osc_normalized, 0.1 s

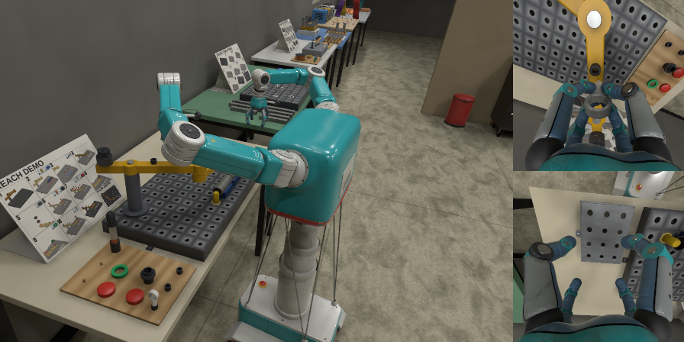R 395 -315 179, 0 1 -100, 54 84 1, 80, tips 0 -47 123, 47 0 123, 0 47 123, -47 0 123. L 442 281 288, 1 -3 -100, -98 21 -1, 9, tips 0 13 123, 13 0 123, 0 -9 123, -9 0 122. Base. Camera -277 1207 868, 34 -79 -50, -90 -43 7

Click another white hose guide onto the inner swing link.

[0.000, 0.000, 0.000, 0.000, 0.000, 0.000, -0.27, 0.000, 0.000, 0.000, 0.000, 0.000, 0.000, 0.000, 0.000, 0.000, 0.000, 0.000, 0.000, -0.001, -0.014, -0.016, 0.000, 0.000, 0.000, 1.00, 0.000, 0.000, 0.000, 0.000, 0.000, 0.000, 0.000, 0.000, 0.000, 0.000, 0.000, 0.000, 0.000, 0.000, 0.000]
